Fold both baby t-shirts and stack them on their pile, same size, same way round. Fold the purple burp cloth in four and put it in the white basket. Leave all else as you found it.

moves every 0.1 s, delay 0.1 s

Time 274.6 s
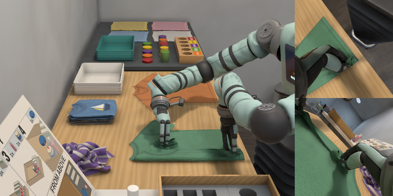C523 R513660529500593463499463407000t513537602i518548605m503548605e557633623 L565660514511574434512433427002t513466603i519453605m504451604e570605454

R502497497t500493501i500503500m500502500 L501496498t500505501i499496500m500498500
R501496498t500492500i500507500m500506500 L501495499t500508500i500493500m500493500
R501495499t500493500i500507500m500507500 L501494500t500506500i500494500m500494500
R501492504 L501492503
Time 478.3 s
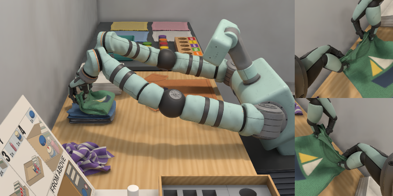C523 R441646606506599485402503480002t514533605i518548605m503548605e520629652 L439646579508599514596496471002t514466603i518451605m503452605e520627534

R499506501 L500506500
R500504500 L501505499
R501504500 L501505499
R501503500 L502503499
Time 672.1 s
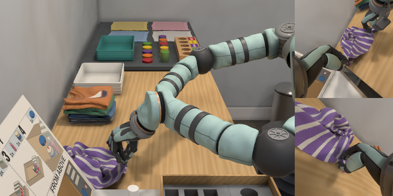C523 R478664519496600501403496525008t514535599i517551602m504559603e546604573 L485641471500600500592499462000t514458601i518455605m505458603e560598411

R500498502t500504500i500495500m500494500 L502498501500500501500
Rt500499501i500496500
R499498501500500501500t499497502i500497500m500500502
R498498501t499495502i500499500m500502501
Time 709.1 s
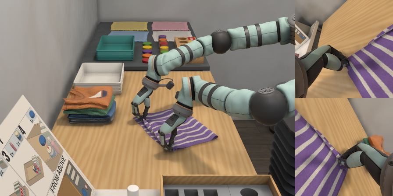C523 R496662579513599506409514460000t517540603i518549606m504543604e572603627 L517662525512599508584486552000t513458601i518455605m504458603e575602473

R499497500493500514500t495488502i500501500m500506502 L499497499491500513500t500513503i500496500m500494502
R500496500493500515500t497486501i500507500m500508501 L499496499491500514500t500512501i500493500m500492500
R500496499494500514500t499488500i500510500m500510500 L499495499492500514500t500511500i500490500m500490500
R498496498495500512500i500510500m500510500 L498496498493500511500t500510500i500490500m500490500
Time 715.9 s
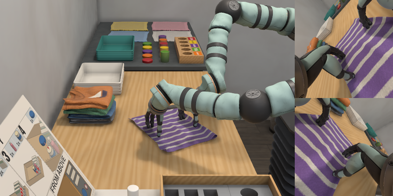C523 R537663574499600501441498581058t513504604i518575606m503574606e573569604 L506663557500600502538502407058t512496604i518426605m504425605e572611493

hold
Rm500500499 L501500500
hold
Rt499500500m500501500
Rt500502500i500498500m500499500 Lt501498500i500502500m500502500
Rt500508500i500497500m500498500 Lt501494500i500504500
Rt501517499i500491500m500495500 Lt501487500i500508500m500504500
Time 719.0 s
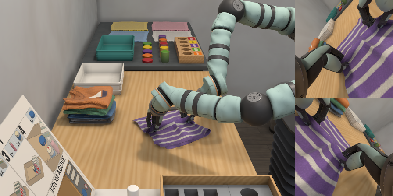C523 R537663574497600505441494581000t516538601i520550604m504551604e574567599 L506663557498600505538506408000t514462601i517450604m503452604e573612491

R502499500502500501500i503480491e504499487 L502499500502500501500i500522490m500509496
R502499500502500502500e504500487 L502499500503500501500
Ri503479491e502501493 L501498500502500501500t503475485
Rt502524486i500478490m500490495 Li500522489
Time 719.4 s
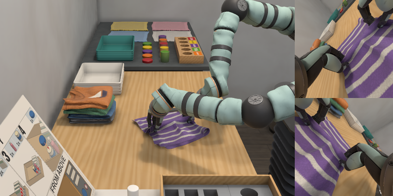C523 R537663574494600507442491581000t515538601i516551604m504548604e576565594 L506663557497600509537509408000t514463601i517451605m503453604e573614489

Lt504474485
L502499500m501509496
hold
hold
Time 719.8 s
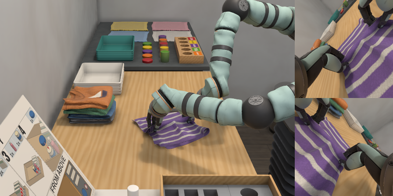C523 R537663574494600508442490581000t516538601i518551605m503548604e577565593 L506663557496599509537510408000t514463602i517451605m503453604e574614489

Li499523489
hold
Li499523489m500510495
hold
Lt503473484
R501497501 L501497501
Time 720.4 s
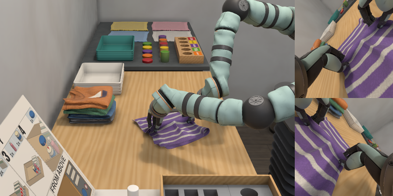C523 R537663574494600508442490581000t516538601i518551605m502548604e577565593 L506663557496599509537510408000t514463602i518451605m503453604e574614489

R501494501 L501494500499500500500
R501492501499500499500 L501491500
R501490501 L501490501499500499500
R501490501 L501490501498500499500
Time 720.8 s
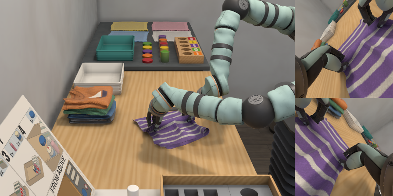C523 R537662574495600507441491581000t516538601i518551605m502548604e577563594 L506661556496600508537509408000t514463602i518451605m503453604e573613489

R501491501499500499500t501525485 L501490501
R501488501498500499500i498477489 L501487501499500500500
R501483501498500499500 L501483501498500499500
R501480501498500499500 L501480501498500499500
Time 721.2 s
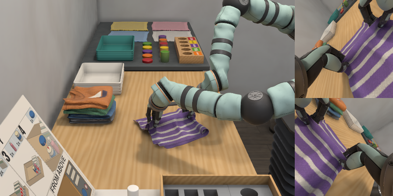C523 R537657574496600505441493581000t516538601i518551605m502548604e577560596 L505657556497600507537507407000t514463602i518451605m503453604e572610489

R501480501498500498500t501525485 L502479500498500499500
R501480501 L502479500498500499500
R501480501498501499500 L501480500498500499500
R501480501498500499500m502491496 L501480501498500500500
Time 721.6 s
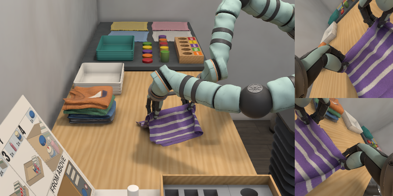C523 R537649574498600503441497581000t517539602i519551605m502547604e579554600 L505649556499600503537503407000t514463602i518451605m503453604e571605489

R500481501499499499500 L501481500498499500500
R499481501 L501481500i499524488
R499482502500499499500 L501481500499498500500
R500482502499498499500 L501481499e497487502
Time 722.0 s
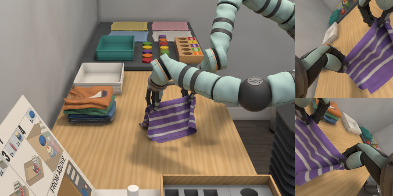C523 R537641574499600501441499581000t517538602i519551605m505547604e581549603 L505641556499600501538501408000t514463602i517451605m503453604e570600489

R499481501499498500500m499491495 L501482499500498499500
R498482502500496500500 L501482499500496500500
R496483503500493500500 L501483497500494500500
R495484504500492500500 L501483495500492500500
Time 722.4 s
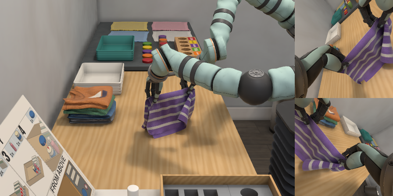C523 R536634575500600500438500578000t517538602i519551605m503546604e582544607 L505634556500600500542500409000t514463602i517451605m503453604e570595488

R494484504500491500500 L502483495500491500500
R494484504500491500500 L502483494500491500500
R495484504500491500500 L502484494500491500500
R496487503500493501500 L501488496500493500500
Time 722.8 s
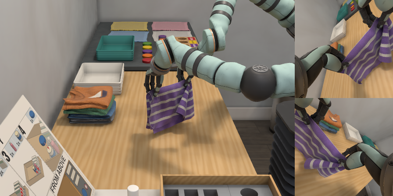C523 R533627576500600500428500569000t517539602i519551605m502546603e583542613 L505627553500600500553500415000t514463602i517451605m503453604e570590484

L501494499
Lm501510495
hold
hold
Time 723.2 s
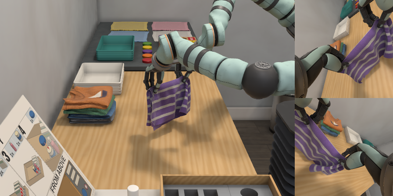C523 R532624577499600500424499564000t517539602i519551605m502545603e584541616 L505624552500600501558500419000t514463602i517451605m503453604e570588483

L502498500
hold
hold
hold
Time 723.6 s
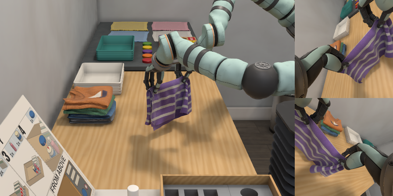C523 R532624577499600500424499565000t517539602i519551605m502545603e584541616 L505624552500600501558500419000t514463602i517451605m503453604e570588482

hold
hold
hold
hold
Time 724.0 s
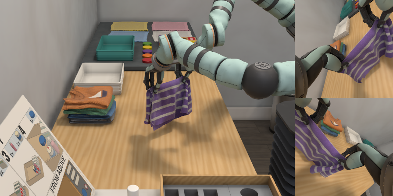C523 R531624577499600500424499565000t517539602i519551605m502545603e584541616 L505624552500600501558500419000t514463602i517451605m503453604e570588483

hold
hold
hold
hold
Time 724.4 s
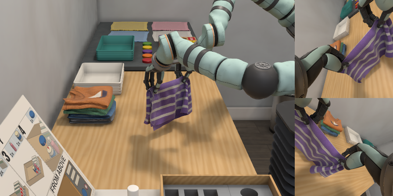C523 R532624577499600500424499565000t517539602i519551605m502545603e584541616 L505624552500600501558500419000t514463602i517451605m503453604e570588483

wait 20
R501498501500499500500 L502498500499499500500
R498497502500495500500 L503497497499494500500
R494496502500490500500 L505495495500490500500
R493495503500488500500 L506494494500488500500
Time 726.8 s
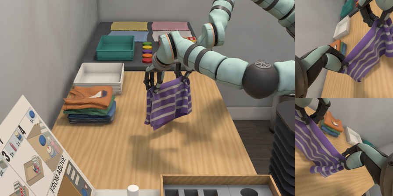C523 R531624577500600500422499562000t517539602i519551605m502545603e584541617 L505624552500600500561500421000t514463602i517451605m503453604e571588482

R493495503500487500500 L505494494500487500500
R493494503499487500500 L505495494500488500500
R493495503499488500500 L506495494500488500500
R493495503500488500500 L506495493500488500500
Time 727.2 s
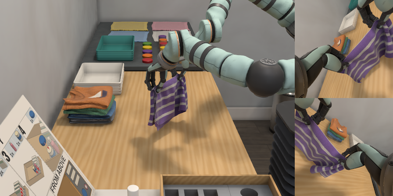C523 R527622578500600500411500546000t518539602i519551605m502545603e583543624 L507622549500600500575500434000t514463602i517451605m503453604e572585477

R493495502500488500500 L505495494500488500500
R493496502500488500500 L506495495500488500500
R493496501500488501500 L507496496500488500500
R493497501500489501500 L507496497500489500500
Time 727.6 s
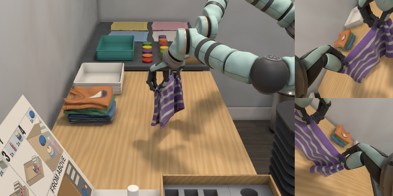C523 R524621579500600500404500529000t518539602i519551605m502545603e583545630 L509621546500600500586500449000t514463602i517451605m503453604e573581474

R493497500499489500500 L507497497499489500500e501491500
R493497500499489500500t500525485 L507497497499488500500
R493497500500488500500 L507497497500488500500
R494497500500489500500 L507497497500489500500
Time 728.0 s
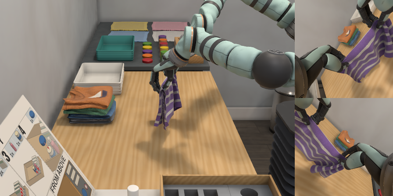C523 R520620579500600500401500512000t518539602i519551605m503545603e582548635 L511620545500600500594500465000t513463602i517451605m503453604e574577473

R494497500500489500500i497476489 L507496497500489500500
R493496500500488500500 L507496497500489500500
R494497500499489500500 L507497497500490499500
R497498500499494501500t500526484m501492496 L505497498500493500500
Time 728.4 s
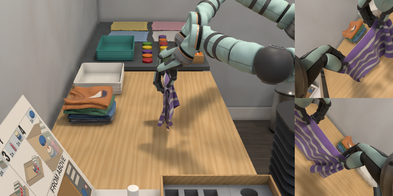C523 R516620579500600501400500494000t518539602i519551606m503544603e581552639 L514620543500600500598500481000t514463602i517451605m503453604e574575473

hold
R501498500
R501498500500500500500i498475488m502493497
L501499500
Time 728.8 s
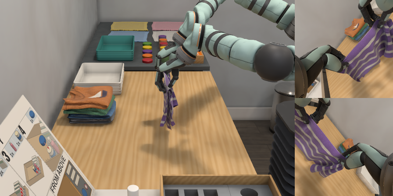C523 R515619579500600500401500489000t518539602i519551606m502543603e581553640 L515619543500600500599501487000t514463602i517451605m503453604e575573473

Ri498475488
Rt500526484
hold
B501497500
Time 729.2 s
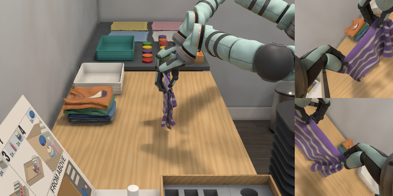C523 R515619579500600500401500489000t518539602i518551606m503542603e581553640 L515619543500600500599500487000t514463602i517451605m503453604e575573473

Rm501493496 B502490500
Ri498474487 B504482500
B507473500
B509465500
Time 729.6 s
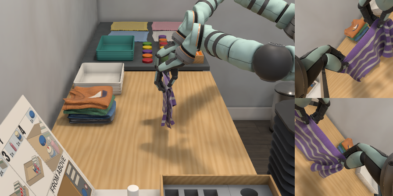C523 R515619582500600500401500489000t518539602i518552606m504543603e580553644 L514619545500600501599501487000t514463602i517451605m503453604e574574478

B510457500
B512451500
B514446500
B514441500
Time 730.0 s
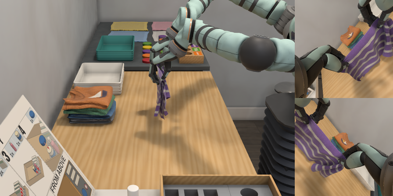C523 R510619601500600500401500489000t519539602i519552606m505543603e576553663 L510619565500600500599500487000t514463602i517451605m503453604e569573496

B515438500
B516435500
B517433500
B517433500
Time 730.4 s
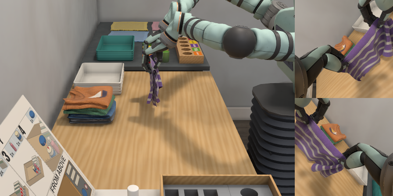C523 R504619628500600500401500489000t519539602i519552606m505543603e569553689 L504619592500600500599500487000t514463602i517451605m503453604e563573523

B516434500
B515436500
B515439500
B514444500
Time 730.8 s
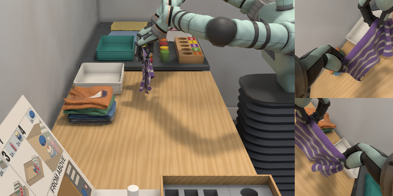C523 R497620658500600500401500489000t519539602i519552606m505543603e563553719 L496619621500600500599500487000t514463602i517451605m503453604e556573552

B512450500
B511455500
B509462500
B507470500
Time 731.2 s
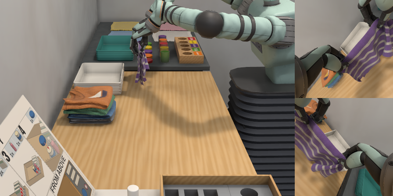C523 R492620681500600500401500489000t519539602i519552606m505543603e557553741 L491619645500600500599500487000t514463602i517451605m503453604e551573575

B505479500
B504487500
hold
hold
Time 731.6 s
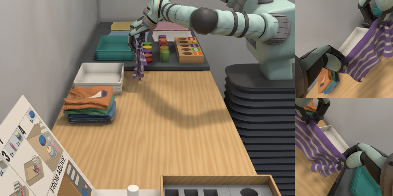C523 R489619691500600499401500489000t519539602i519552606m505543603e555553752 L489619655500600500599500487000t514463602i517451605m503453604e549573585

hold
hold
hold
hold
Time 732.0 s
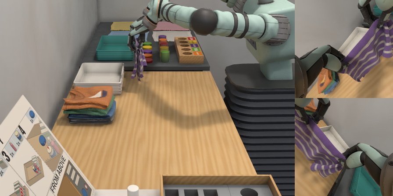C523 R489619690500600500401500489000t519539602i519552606m505543603e555553752 L489619654500600500599500487000t514463602i517451605m503453604e549573585

hold
hold
hold
hold
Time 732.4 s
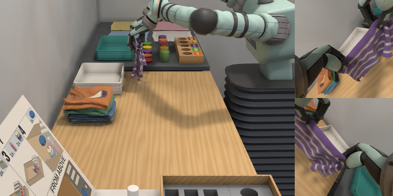C523 R489620691500600500401500489000t519539602i519552606m505543603e555553752 L489619654500600500599500487000t514463602i517451605m503453604e548573585

hold
hold
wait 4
R501497500 L501497500
Re498505500 Le498504501
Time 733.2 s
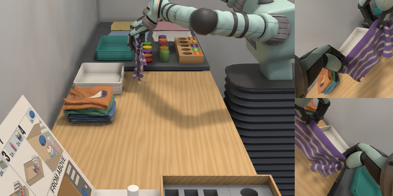C523 R489619691500600500401500489000t519539602i519552606m505543603e555553752 L489619654500600500599500487000t514463602i517451605m503453604e549573585

Re498507501 Le497507500
Re498508502 L502498500e496508500
R501497501e499509503 Le496507500
Re499510503 Le495508499
